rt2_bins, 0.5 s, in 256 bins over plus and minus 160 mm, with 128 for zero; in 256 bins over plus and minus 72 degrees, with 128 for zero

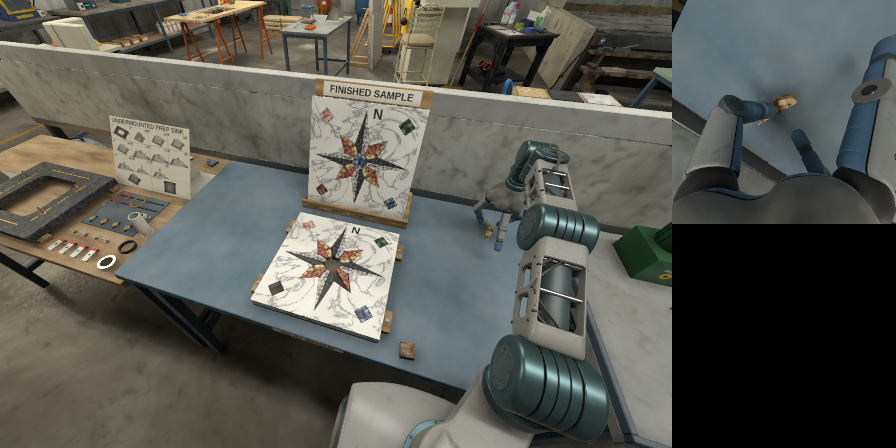R 747 -129 61, 4 1 -100, -5 100 0, 38, tips 0 -29 157, 124 0 138, 0 28 157, -124 0 138. Base. Camera 16 187 693, 65 21 -73, 30 -95 0

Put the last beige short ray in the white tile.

0 136 119 115 128 128 128 194 128 128 128 128 128 128 128 128 128 128 128 128 128 128 128
